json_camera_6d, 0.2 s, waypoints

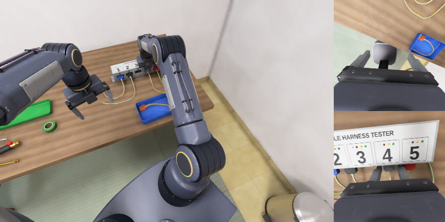R -120 -251 953, -8 37 93, 93 -31 21, 43. L -263 -14 576, 0 54 84, 76 -54 35, 110. Base. Head -40 57. Camera 1530, 0 -54 -84
{"right": {"position": [-0.120, -0.251, 0.953], "rotation": [-0.366, -0.876, 0.315, 0.927, -0.313, 0.208], "gripper": 0.043}, "left": {"position": [-0.263, -0.014, 0.576], "rotation": [-0.645, -0.643, 0.413, 0.764, -0.542, 0.350], "gripper": 0.110}, "base": [0.000, 0.000, 0.000], "head": [-0.701, 0.999]}

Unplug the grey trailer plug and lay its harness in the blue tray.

{"right": {"position": [-0.121, -0.253, 0.956], "rotation": [-0.367, -0.876, 0.312, 0.926, -0.314, 0.208], "gripper": 0.043}, "left": {"position": [-0.263, -0.015, 0.576], "rotation": [-0.645, -0.642, 0.414, 0.764, -0.542, 0.350], "gripper": 0.110}, "base": [0.000, 0.000, 0.000], "head": [-0.702, 0.998]}
